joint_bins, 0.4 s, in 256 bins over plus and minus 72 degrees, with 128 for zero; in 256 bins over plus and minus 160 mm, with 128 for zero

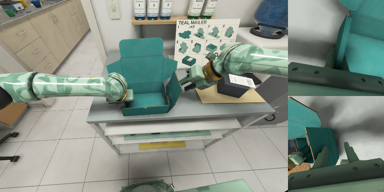R joints 119 70 -110 124 104 -59 79, 500 -233 121, 36 40 -84, -6 -89 -45, 46. L joints 100 22 -103 107 85 -89 114, 526 45 21, 38 -5 -92, -7 -100 2, 9. Torso joints 226. Base. Head -8 50. Camera 192 -11 455, 64 -9 -76, -14 -99 0

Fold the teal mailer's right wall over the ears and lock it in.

133 108 124 131 115 123 157 144 128 128 128 128 128 128 128 0 127 128 128 128 128 128
